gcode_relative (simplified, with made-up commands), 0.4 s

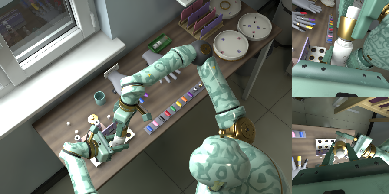R 552 -123 958, 12 39 -91, 10 91 40, 38. L 551 -105 884, -60 -64 -48, -77 61 17, 41. Base. Camera 247 329 2164, 20 -44 -88, -94 -34 -4

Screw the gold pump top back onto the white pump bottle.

T1 G91 G1 X0.6 Y-1.4 Z-6.7 A6.6 B-1.1 C0.8 S28.1
T2 G91 G1 X0.0 Y0.0 Z0.0 A0.0 B0.0 C0.0 S31.2
